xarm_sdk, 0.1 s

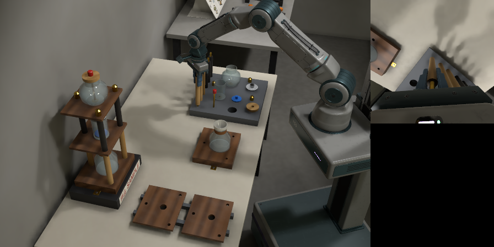R 479 -444 138, 0 -1 -100, 24 -97 1, 20. Base. Camera 944 1205 1325, -18 -75 -64, -97 25 -2
arm.set_servo_cartesian([478.7, -444.4, 137.8, 179.5, -0.1, 13.8])
arm.set_gripper_position(158)
base.move(0.0, 0.0, 0.0)

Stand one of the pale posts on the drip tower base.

arm.set_servo_cartesian([477.7, -434.6, 185.3, 179.5, -0.1, 13.5])
arm.set_gripper_position(81)
base.move(-0.1, 0.0, 0.0)
